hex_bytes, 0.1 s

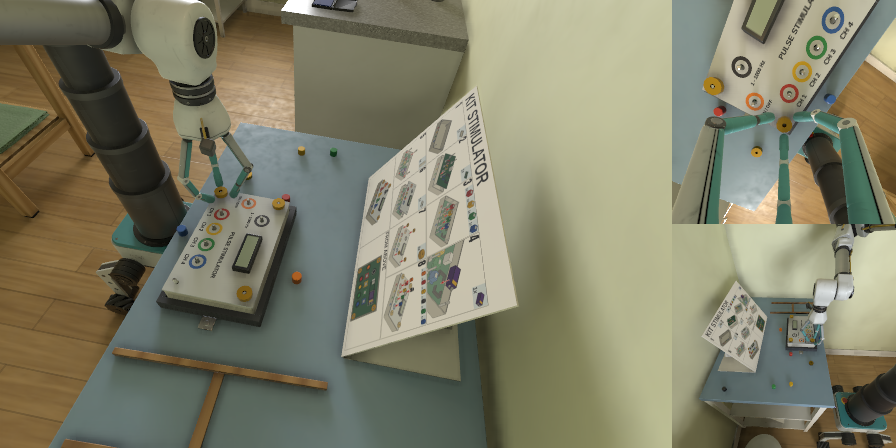R -186 492 457, 0 100 0, -99 0 17, 33, tips 0 -23 199, 20 11 200, -20 12 200. Base. Camera 557, 6 78 62, 100 -8 0

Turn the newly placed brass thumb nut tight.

7F28027FE80380253FCF7800800800800800800800800800800800800
